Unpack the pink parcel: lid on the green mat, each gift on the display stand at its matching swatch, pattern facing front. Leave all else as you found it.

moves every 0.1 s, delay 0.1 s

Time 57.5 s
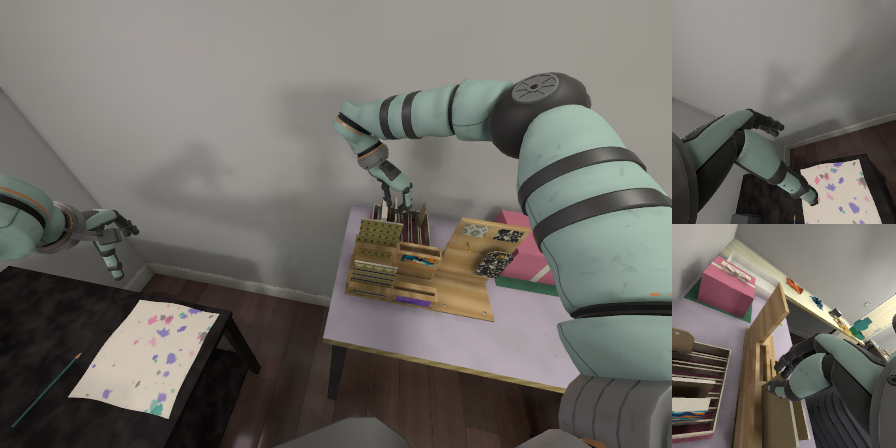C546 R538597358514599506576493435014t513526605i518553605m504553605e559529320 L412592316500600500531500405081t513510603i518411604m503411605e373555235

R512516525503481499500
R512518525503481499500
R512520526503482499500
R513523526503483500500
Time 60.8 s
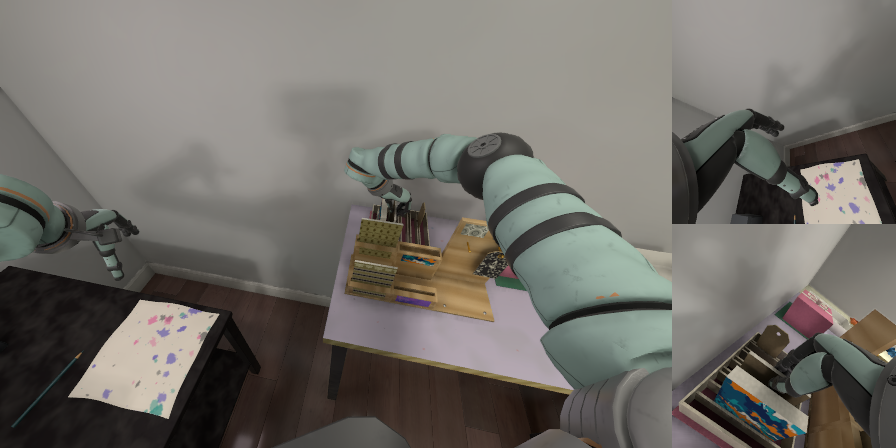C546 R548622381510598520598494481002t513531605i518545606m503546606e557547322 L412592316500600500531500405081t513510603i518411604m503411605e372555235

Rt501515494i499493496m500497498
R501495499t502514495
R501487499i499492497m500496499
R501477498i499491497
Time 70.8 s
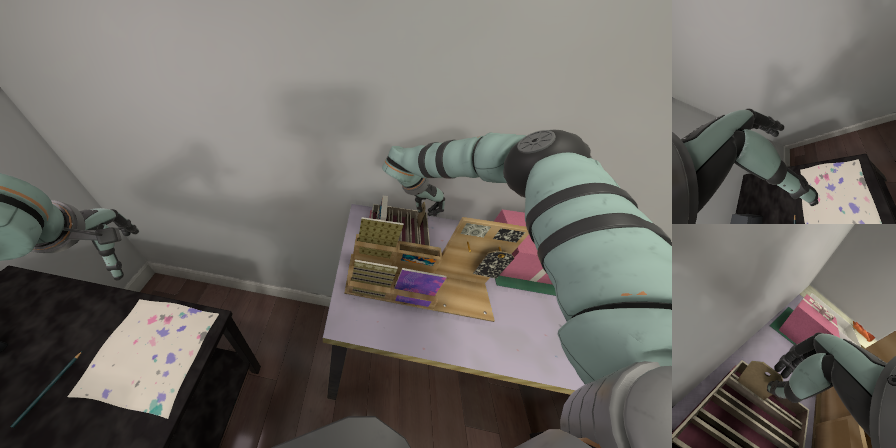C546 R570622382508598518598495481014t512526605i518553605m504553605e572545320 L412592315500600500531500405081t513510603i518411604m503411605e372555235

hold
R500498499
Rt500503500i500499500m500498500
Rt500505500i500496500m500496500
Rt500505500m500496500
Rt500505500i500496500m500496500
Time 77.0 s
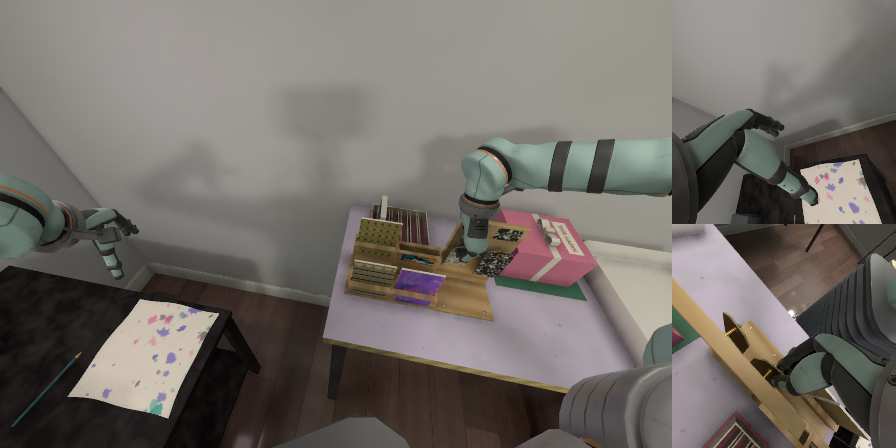C546 R574607335512590542494542410000t512534604i518545604m503545605e613529291 L412592316500600500531500405081t513510603i518411604m503411605e372555235

hold
Rt501508498i500497499m500497499
R500500499t500503500i500499500m500499500
Rt500499500i500501500m500501500
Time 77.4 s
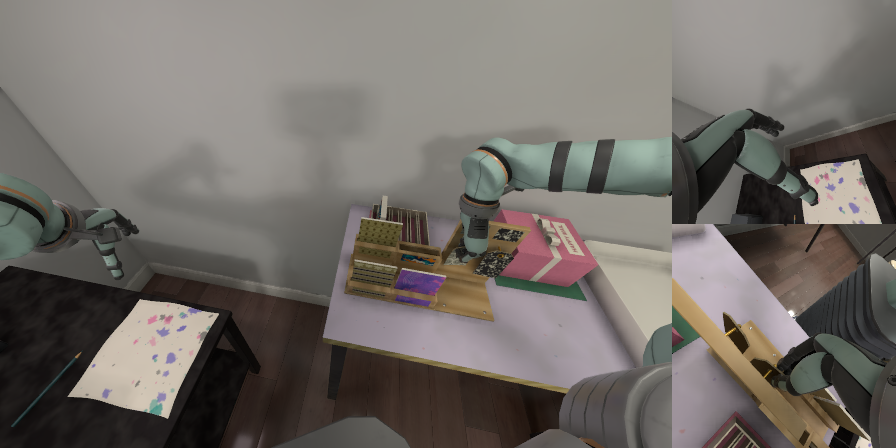C546 R574607335512590542494542410000t512534604i518545604m503545605e613529291 L412592316500600500531500405081t513510603i518411604m503411605e372555235

R500498499i500501500m500501500
Rt500498499i500502499m500502499
R500496499t500498500i500503500m500503500
R497491499t500496500i500505500m500504500
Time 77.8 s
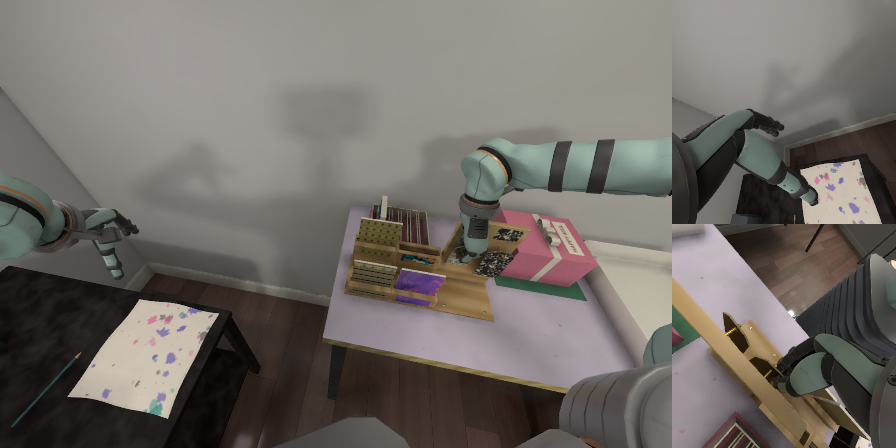C546 R574607335512590541494542410002t512532604i518547604m503547605e613529290 L412592316500600500531500405081t513510603i518411604m503411605e372555235

R495486499
R493483499499496499500t500497500m500502500
R493483499498492499500t501498500i500500501m500502500
R492487500496488499500t501498500i500500501
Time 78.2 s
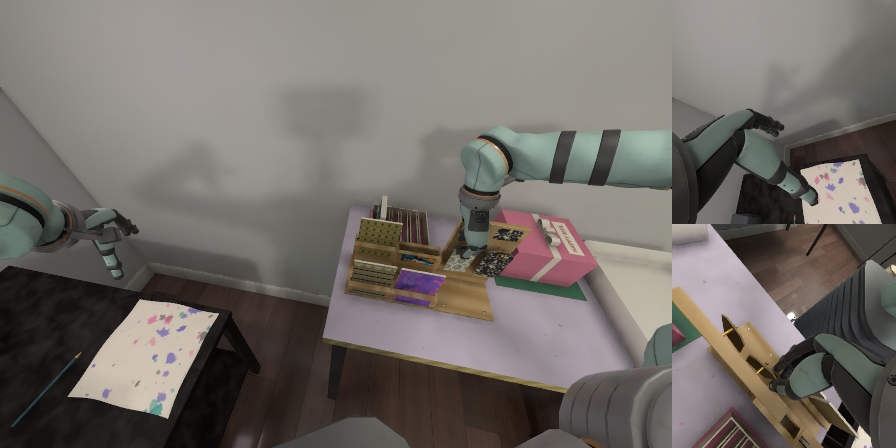C546 R572601335511591541498541409010t512529604i518551604m503551605e613528290 L412591316500600500531500405081t513510603i518411604m503411605e372555235

R491491501495485498500i500500501
R490495503495484498500i500501500
R489498505494484498500
R488501507494483497500e479496520
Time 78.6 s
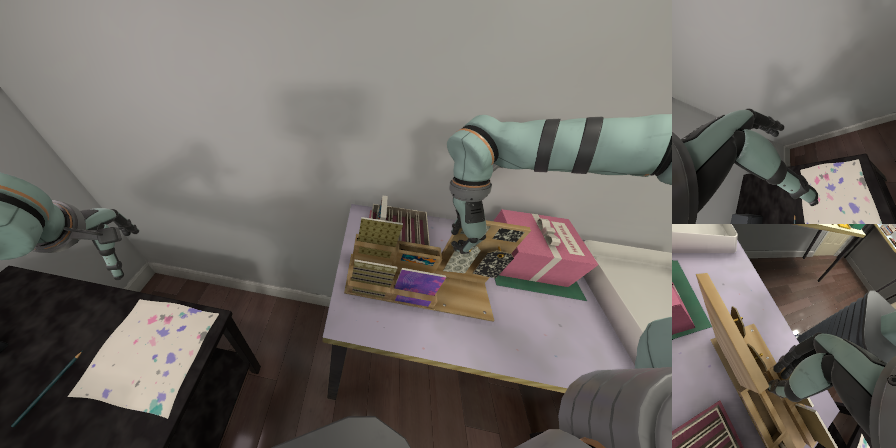C546 R568599336504593536520534408012t513527604i518551605m503552605e609526294 L412592316500600500531500405081t513510603i518411604m503411605e372555235

R487504510495483497500
R487505514496483497500
R487507517496483496500
R487507520496484496500
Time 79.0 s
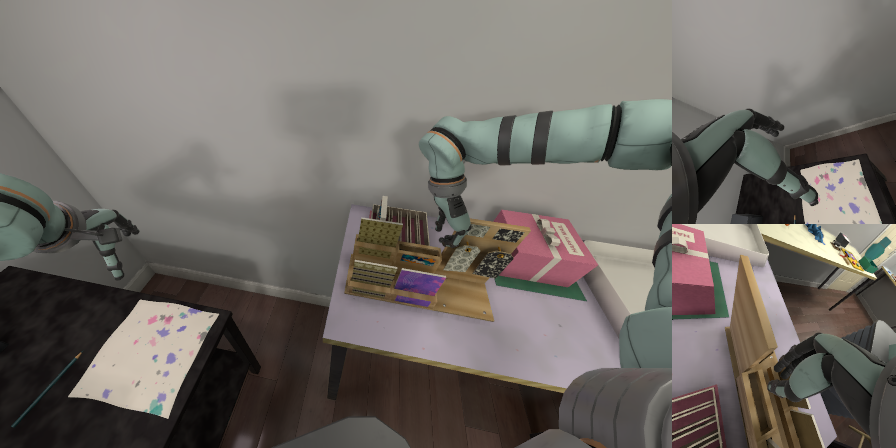C546 R562601342500596528545525414012t513527604i518552605m503552605e600526303 L412592316500600500531500405081t513510603i518411604m503411605e372555235

R487507524496484496500
R488507526497483495500
R488506527498483495500
R488506528498483495500
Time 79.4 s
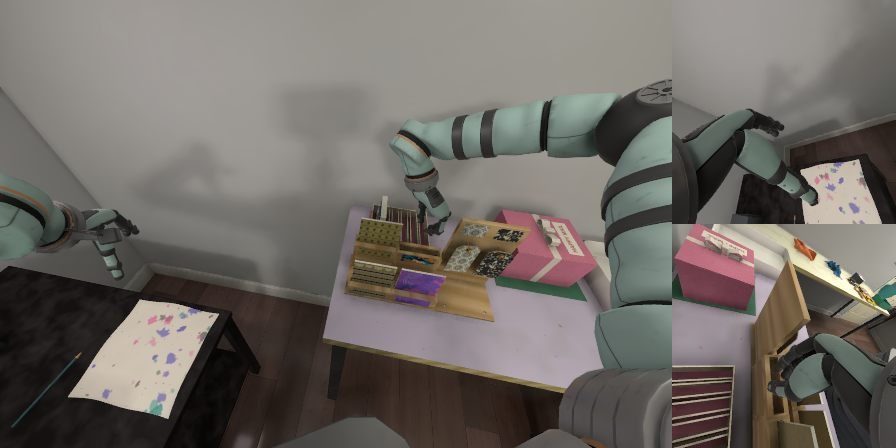C546 R557605353501598522567516427012t513527604i518552605m503552605e586527312 L412592316500600500531500405081t513510603i518411604m503411605e372555235

R488506528498483495500
R487506528498483495500
R486506527499483494500
R485506526499483494500
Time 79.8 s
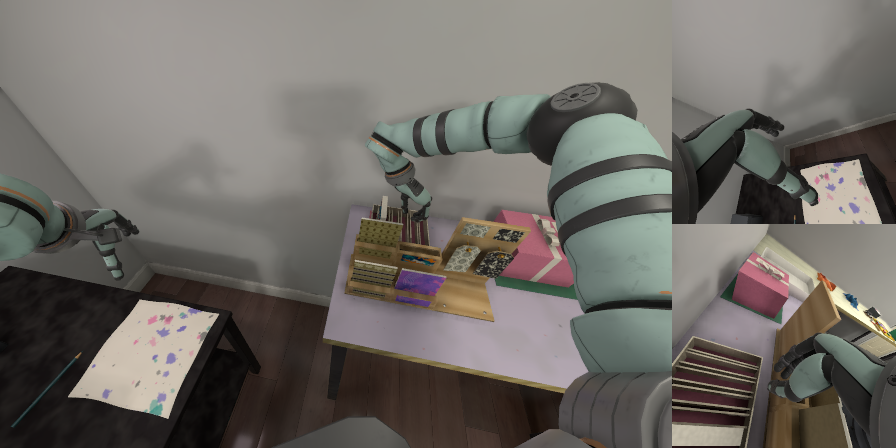C546 R551609366503598518584507446012t513527604i518552605m503552605e571530318 L412592316500600500531500405081t513510603i518411604m503411605e372555235

R485506526500483494500
R484507526500483494500
R484507524500484495500
R487506519501487496500
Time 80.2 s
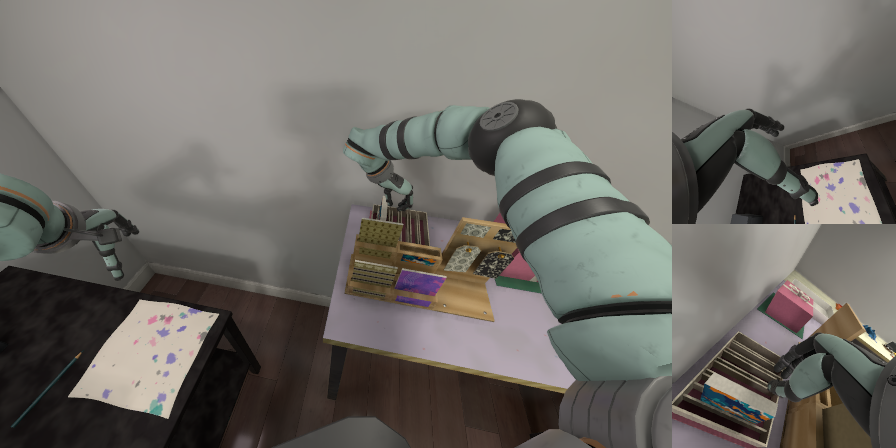C546 R544612377508598517595498469012t513527604i518552605m503552605e556536321 L412592316500600500531500405081t513510603i518411604m503411605e373555235

R491504513502490497500
R495502506501495498500
R499499501
hold
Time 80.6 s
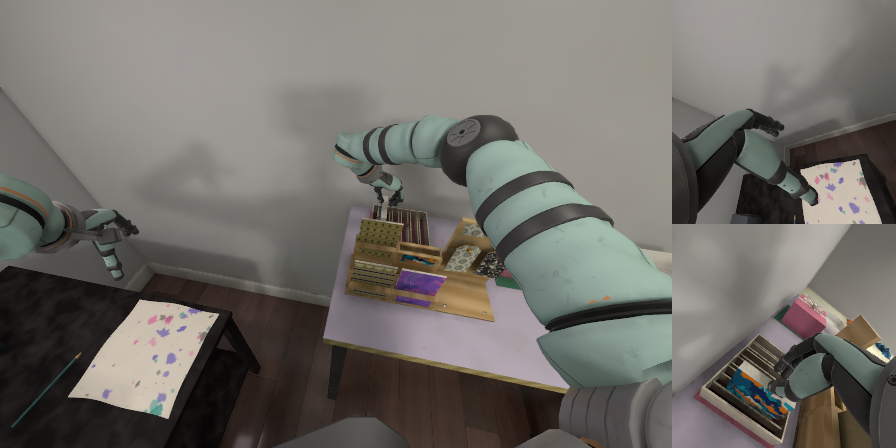C546 R540614382510598519598494481012t513527604i518552605m503552605e548541321 L412592315500600500531500405081t513510603i518411604m503411605e373555235

hold
hold
R501503499t500495500i500505500m500505500
R501509500501499500500
R501512500
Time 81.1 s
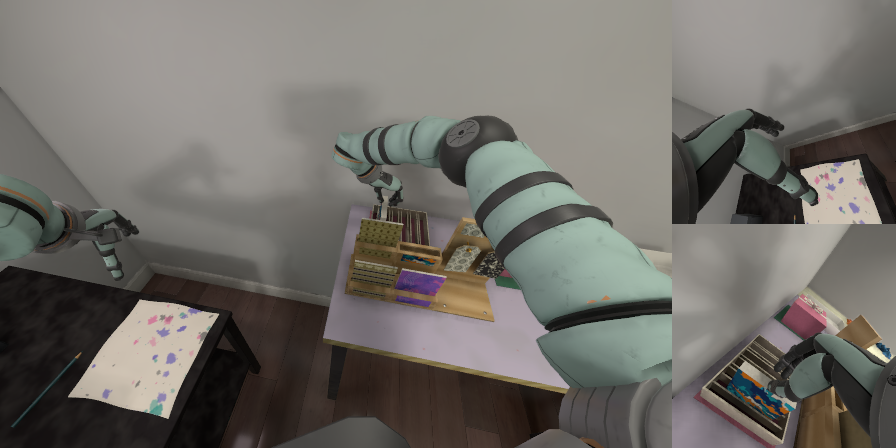C546 R540615383510598519598494481014t513526604i518553605m503553605e548542322 L412592316500600500531500405081t513510603i518411604m503411605e373555235

R501512499
R501510498
R501509498
hold
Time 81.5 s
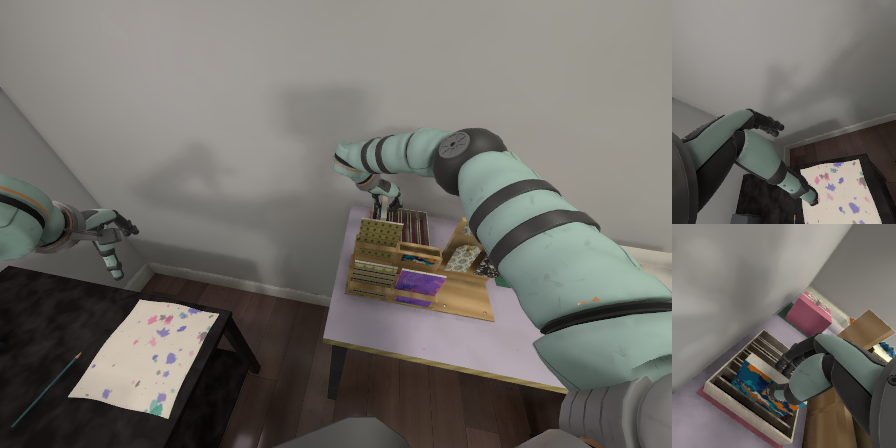C546 R540621383510598520598494481022t512522604i518557605m503557605e547546322 L412592316500600500531500405081t513510603i518411604m503411605e373555235

hold
hold
Rt500505500i500495500m500495500
R501499499
Rt500505500m500495500
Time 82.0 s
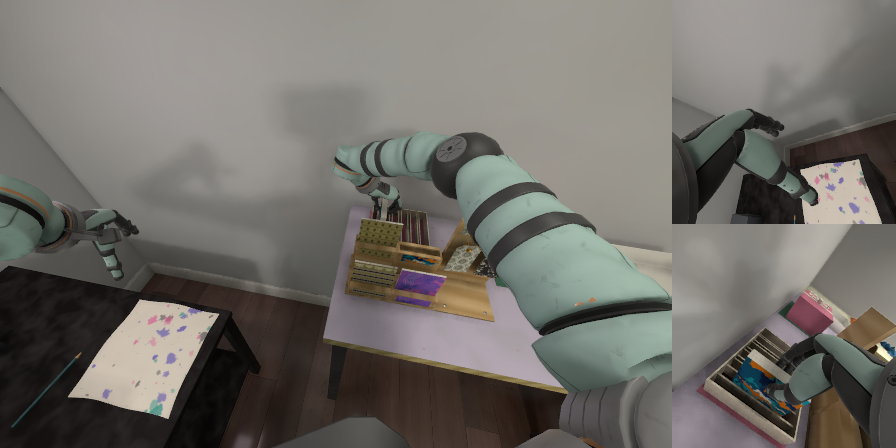C546 R540622383510598520598494481021t512523604i518556605m503556605e547547322 L412592316500600500531500405081t513510603i518411604m503411605e373555235

Rt500505500i500495500m500495500
Rt500499500i500495500m500495500
Rt500501500i500499500m500499500
Rt501507498i499498499m500499499
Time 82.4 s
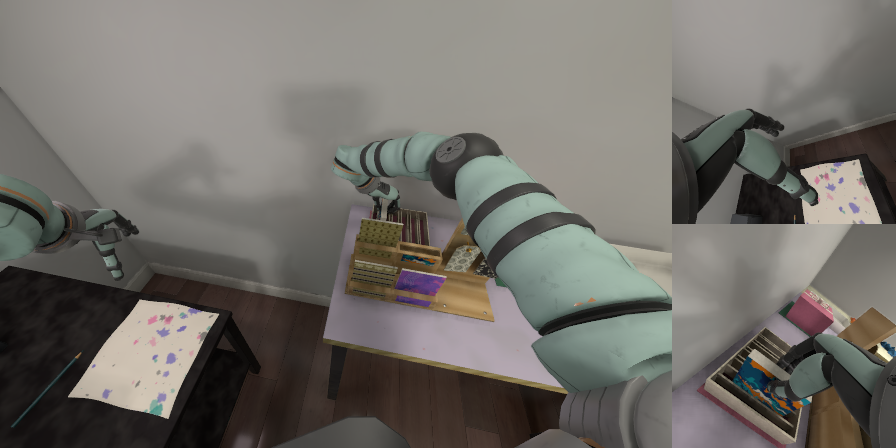C546 R540622383510598520598494481012t512526605i518551606m503551606e547547322 L412592316500600500531500405081t513510603i518411604m503411605e373555235

Rt501514496i499496498m500499499
Rt502516495i499493497m500497498
Rt501514496i500492497m500496498
R501494498t501513496i500491497m501494498
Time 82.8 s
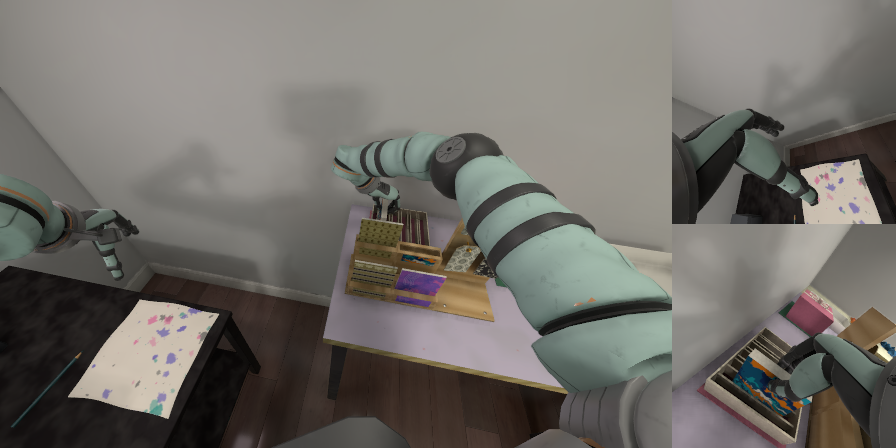C546 R540622383510598520598494481011t513528604i517551605m503552606e547547322 L412592316500600500531500405081t513510603i518411604m503411605e373555235

R501486498
R501478498
R501470499500498500500
R500465497499494500500
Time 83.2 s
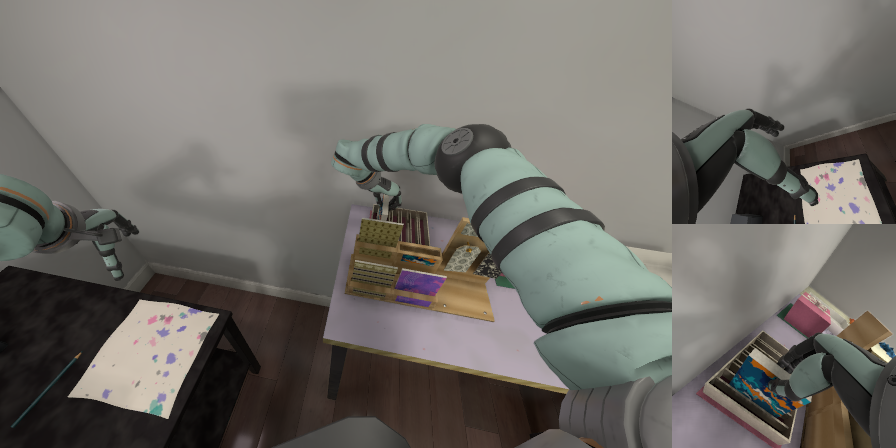C546 R540617383510597520598494481010t513528604i518551605m504551606e548543322 L412592315500600500531500405081t513510603i518411604m503411605e373555235

R500463495499488500500
R500464492498484500500
R501467490498482500500
R502471491498482500500
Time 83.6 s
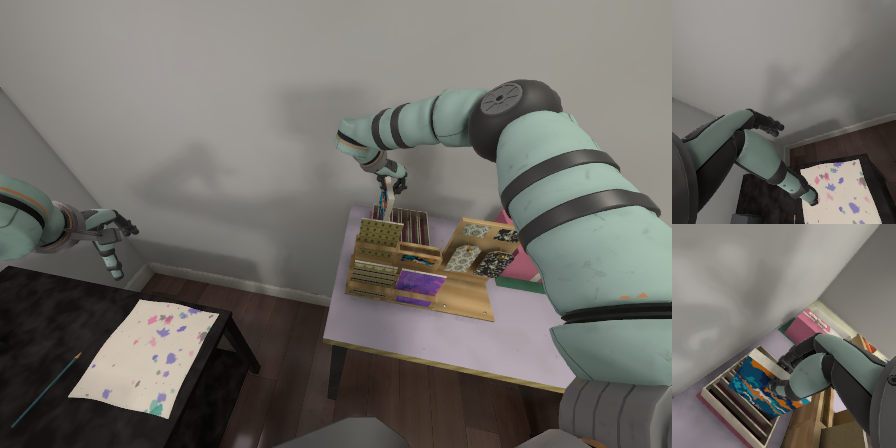C546 R540602381507598520600494498010t513528604i518551605m504551606e555529320 L412592315500600500531500405081t513510603i518411604m503411605e373555235

R503475493498482500500
R506477497498483500500
R510478501498483500500
R513479504498482500500
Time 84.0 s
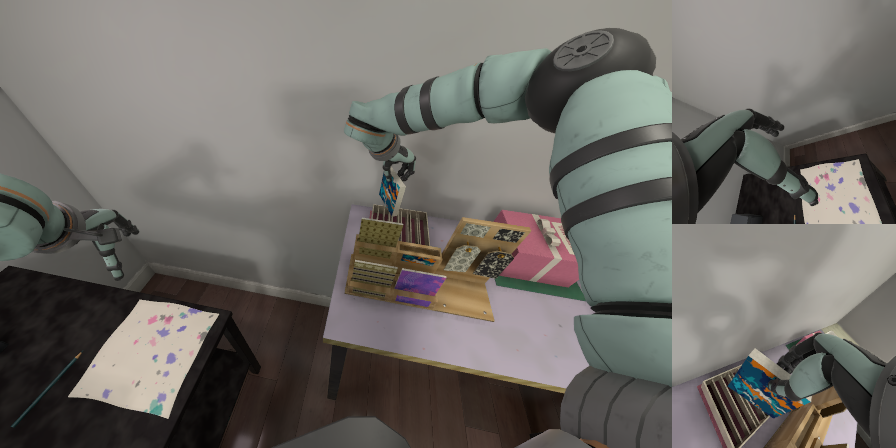C546 R541591379501598518596494526010t513528604i518551605m504551606e564518315 L412592316500600500531500405081t513510603i518411604m503411605e372555235

R515479504499482500500
R516479503499482500500
R515480500499483499500
R514482495499483499500
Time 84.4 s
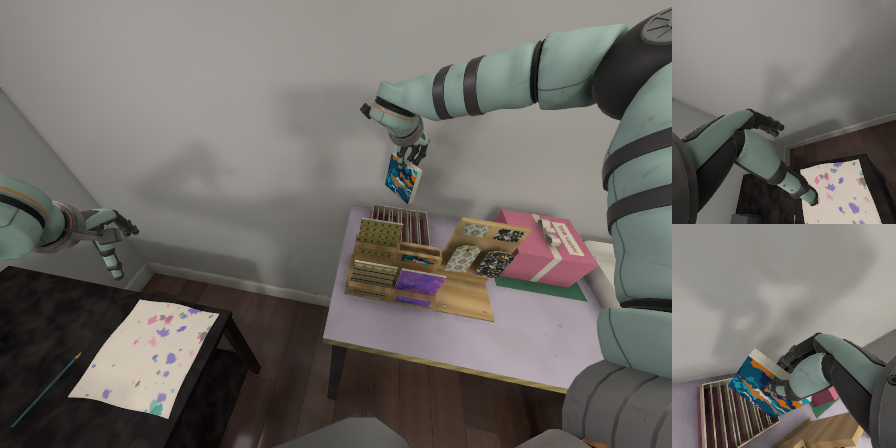C546 R546583381497599516586495551010t513528604i518551605m504551606e575513310 L412592316500600500531500405081t513510603i518411604m503411605e372555235

R513484491498482499500
R512486486498482499500
R510489482499482499500e533505483
R509492477499483499500e534509482
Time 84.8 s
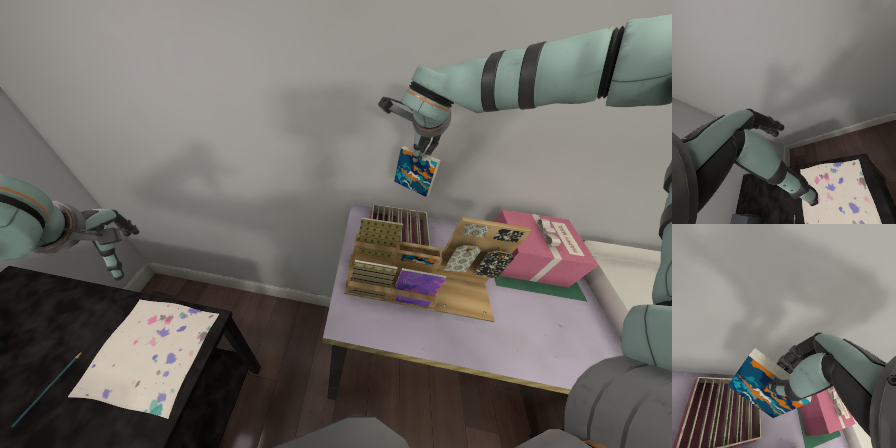C546 R552576377495599512568495573010t513528604i518551605m504551606e588510303 L412592316500600500531500405081t513510603i518411604m503411605e372555235

R508495474499483499500e531507480
R505500469499482499500e529507479
R503505465499482499500
R502512462499483499500
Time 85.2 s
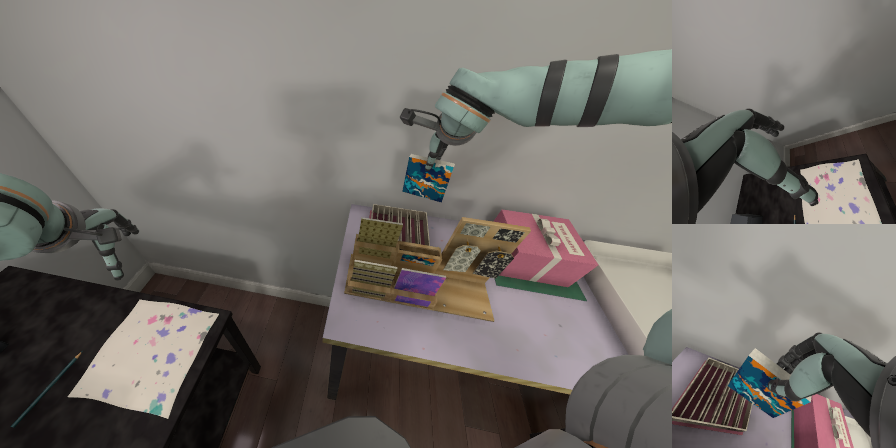C546 R555575366493599510546494589010t513528604i518551605m504551606e603514294 L412592316500600500531500405081t513510603i518411604m503411605e372555235

R501522460499484499500
R500530465499487499500
R499535474499491499500t502513496m500494497e510516496
R499532484498495500500e503513503
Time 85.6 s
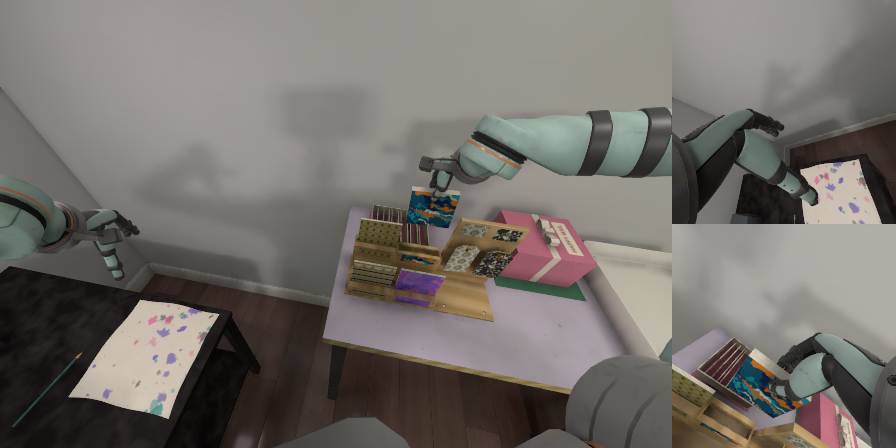C546 R555584351493599508524494597010t513528604i518551605m504551606e613520285 L412592316500600500531500405081t513510603i518411604m503411605e372555235

R500524492
R500514497
R500504498500500500500
hold
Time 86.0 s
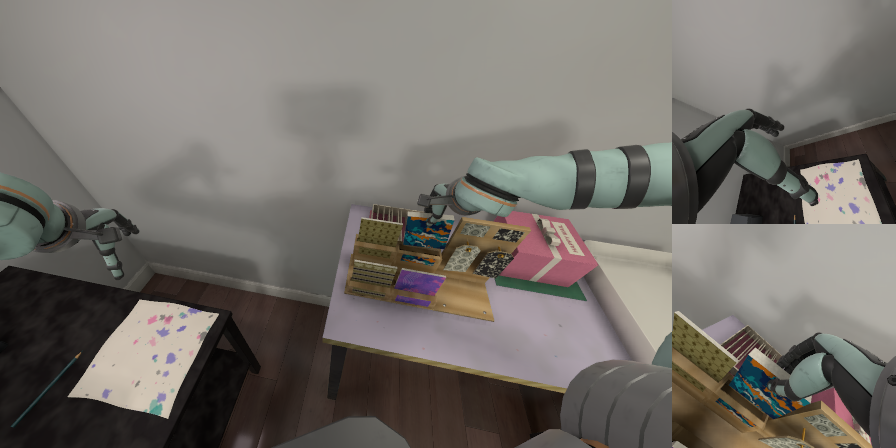C546 R555596346493600506519495598010t513528605i518551605m504551605e614524286 L412592316500600500531500405081t513510603i518411604m503411605e372555235

R500498499
hold
hold
hold
hold
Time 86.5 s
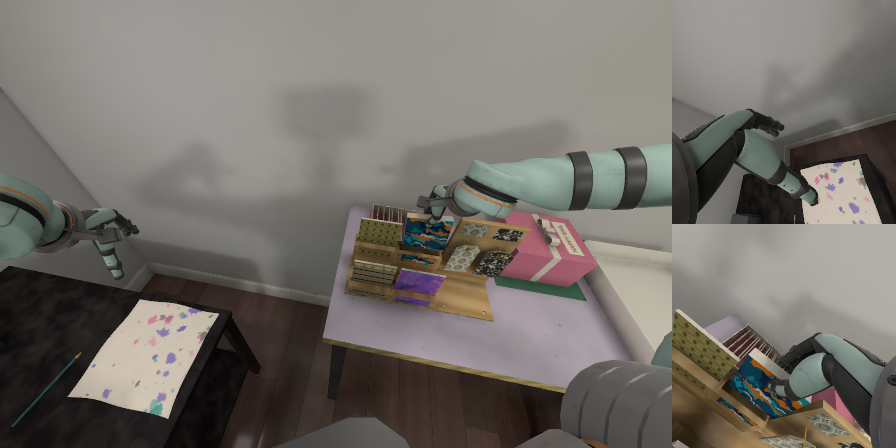C546 R555596346493600506519495598010t513528605i518551605m504551605e614524286 L412592316500600500531500405081t513510603i518411604m503411605e372555235

hold
R500497499
hold
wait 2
R498502498500498500500
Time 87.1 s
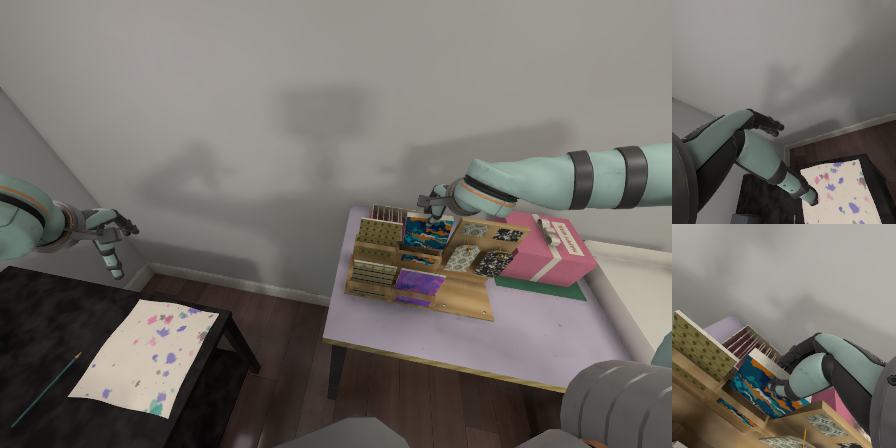C546 R555596346493600506519495598010t513528605i518551605m504551605e614524286 L412592316500600500531500405081t513510603i518411604m503411605e372555235

R497506497499496499500
R498508497
R499508498500499500500t500514496
R499505499501500502500
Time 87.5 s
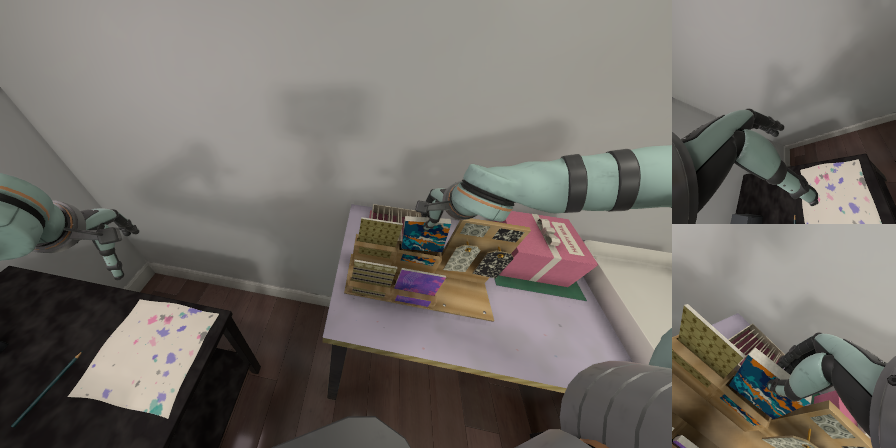C546 R554598346494600505516496599010t513528605i518551605m504551605e613524288 L412592316500600500531500405081t513510603i518411604m503411605e372555235

R500502499501500504500
R502502498501500505500
R504503498501500505500
R506506498501500506500
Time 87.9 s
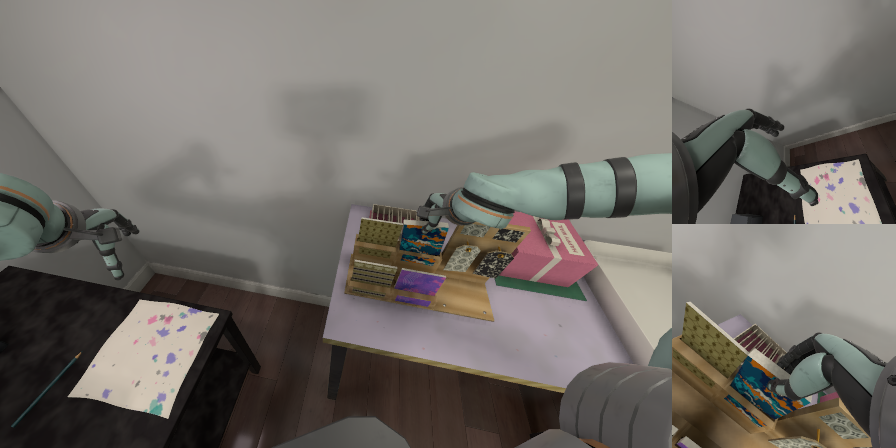C546 R554601345489599506516496599010t513528605i518551605m504551605e614525287 L412592316500600500531500405081t513510603i518411604m503411605e372555235

R507509498501500506500
R505506499501500504500
hold
R500500499
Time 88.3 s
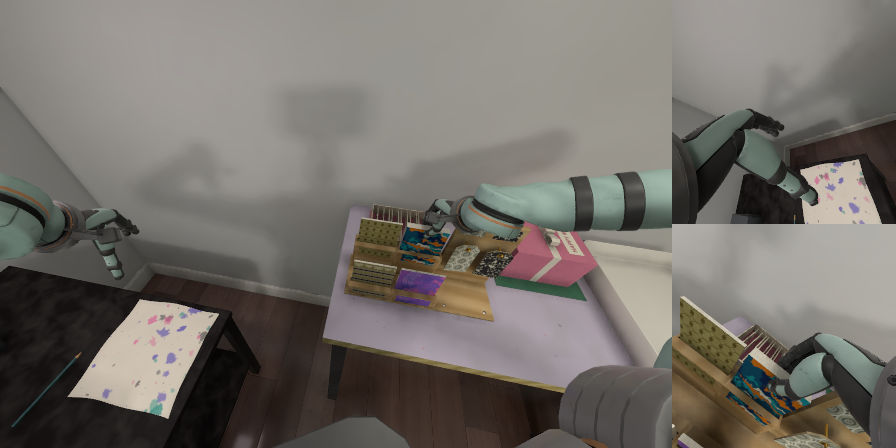C546 R556604345481598507516496599010t513528605i518551605m504551605e617527284 L412592316500600500531500405081t513510603i518411604m503411605e372555235

hold
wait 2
Rt500511496i500494498m500496498
R501499499t500504499i500498500m500499500
R501498499t500499500i500501500m500501500
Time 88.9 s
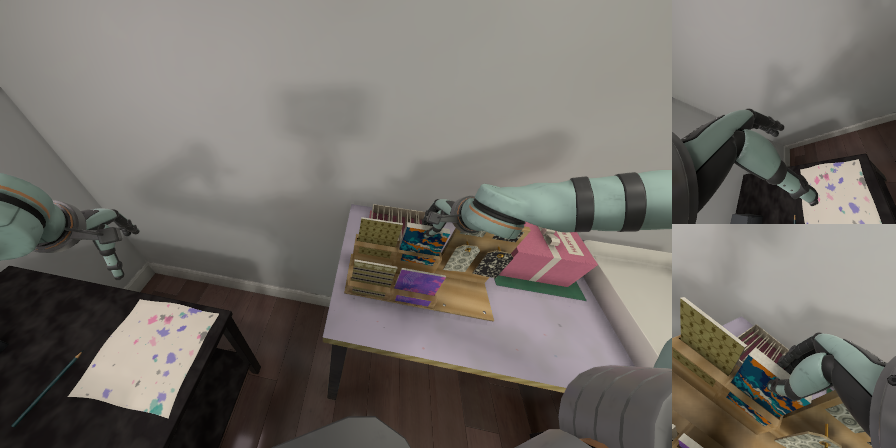C546 R556604345481598508516496599011t513528605i518551605m504551605e617527284 L412592316500600500531500405081t513510603i518411604m503411605e372555235

R500497499t500499500i500501500m500501500
R500493499t500498500i500502500m500502500
R500487499t500498500i500502500m500502500
R500483500500500499500t500494500i500505500m500505500
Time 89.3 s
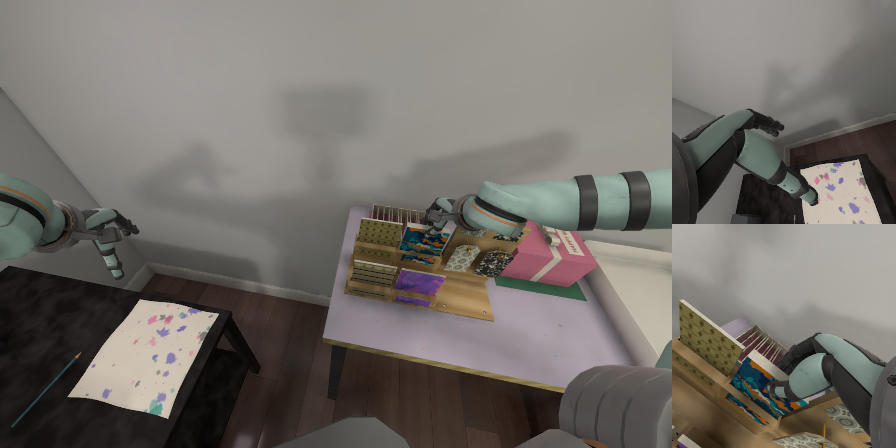C546 R556602345481598507516496599015t513525605i518553605m504553605e617527283 L412592316500600500531500405081t513510603i518411604m503411605e372555235

R500481503t500496500m500504500
R501477511499500498500i499503500
R502473517499500497500
R502469516499500496500
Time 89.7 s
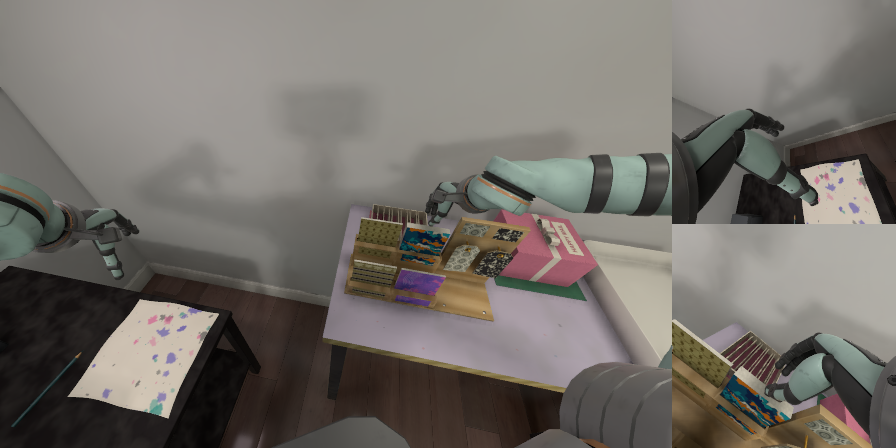C546 R557593349483598506516496599023t513521605i518557605m504557605e618526282 L412592316500600500531500405081t513510603i518411604m503411605e372555235

R502467512498500496500
R501473505498500496500
R500482498499500496500
R500490496
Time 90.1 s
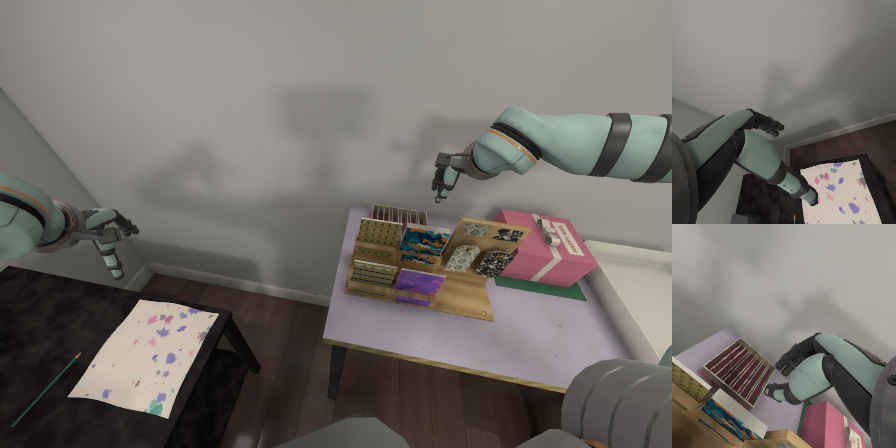C546 R557582353489599504516498599023t513521605i517557605m504557605e617524282 L412592316500600500531500405081t513510603i518411604m503411605e372555235

hold
hold
hold
hold
